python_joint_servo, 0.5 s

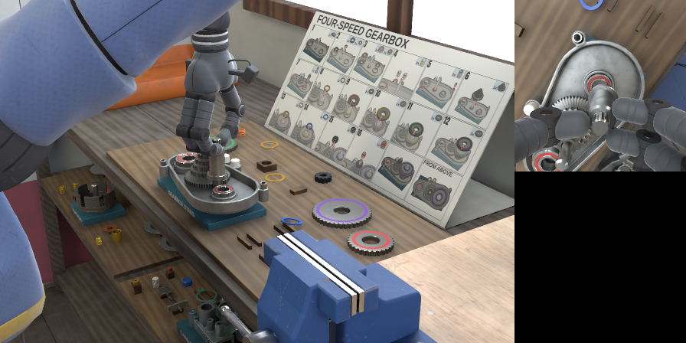R joints 129 35 -117 133 -67 20 -3, 555 -136 138, 0 0 -100, -99 -13 0, 16, tips 0 -21 159, 15 19 161, -15 16 161. Torso joints 550. Base. Camera -299 -922 597, 71 58 -40, 62 -78 -2
arm.servo_j([2.244, 0.611, -2.048, 2.320, -1.162, 0.352, -0.052])
arm.gripper.move(0.016)
arm.move_thumb(0.000, -0.021, 0.159)
arm.move_index(0.015, 0.019, 0.161)
arm.move_middle(-0.015, 0.016, 0.161)
torso.move(0.550)
base.move(0.000, 0.000, 0.000)

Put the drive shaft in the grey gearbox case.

arm.servo_j([2.233, 0.618, -2.058, 2.310, -1.164, 0.338, -0.072])
arm.gripper.move(0.001)
arm.move_thumb(0.000, -0.009, 0.152)
arm.move_index(0.015, 0.007, 0.155)
arm.move_middle(-0.015, 0.007, 0.156)
